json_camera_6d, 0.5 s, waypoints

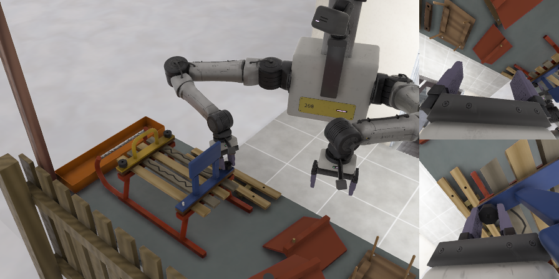R 64 91 1653, 15 91 39, -88 30 -36, 32. L 346 127 1228, 2 79 62, -95 -18 26, 94. Base. Camera 1298, -2 -79 -62
{"right": {"position": [0.064, 0.091, 1.653], "rotation": [0.445, 0.294, -0.846, -0.883, 0.303, -0.359], "gripper": 0.032}, "left": {"position": [0.346, 0.127, 1.228], "rotation": [-0.316, 0.589, -0.744, -0.949, -0.181, 0.260], "gripper": 0.094}, "base": [0.000, 0.000, 0.000]}

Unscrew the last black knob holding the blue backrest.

{"right": {"position": [0.063, 0.091, 1.653], "rotation": [0.436, 0.299, -0.849, -0.888, 0.295, -0.352], "gripper": 0.045}, "left": {"position": [0.346, 0.127, 1.228], "rotation": [-0.316, 0.589, -0.744, -0.948, -0.181, 0.260], "gripper": 0.094}, "base": [0.000, 0.000, 0.000]}
